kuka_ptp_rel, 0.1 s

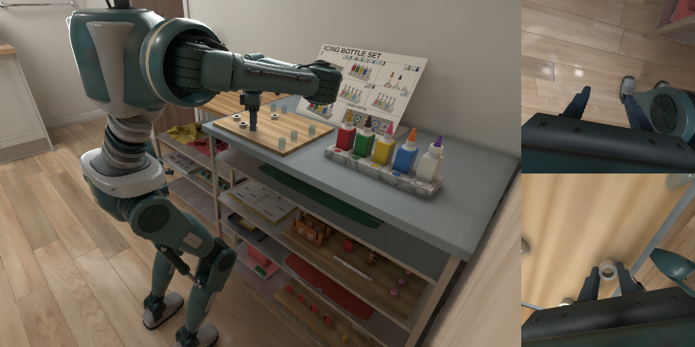R joints 78 35 -88 118 -101 90 132, 367 -94 904, 0 1 -100, -76 -65 -1, 30. L joints 26 40 -117 74 -162 28 -86, 144 290 462, -1 -1 -100, -1 -100 1, 61. Torso joints 395. Base. Camera -311 -790 1309, 61 59 -53, 70 -71 1

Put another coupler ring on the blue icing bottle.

R: PTP_REL {A1 0.77, A2 2.21, A3 0.71, A4 0.68, A5 1.53, A6 0.65, A7 -3.93}
R: GRIP(24.3)
L: PTP_REL {A1 -0.01, A2 -0.01, A3 -0.01, A4 -0.05, A5 0.01, A6 -0.07, A7 -0.01}
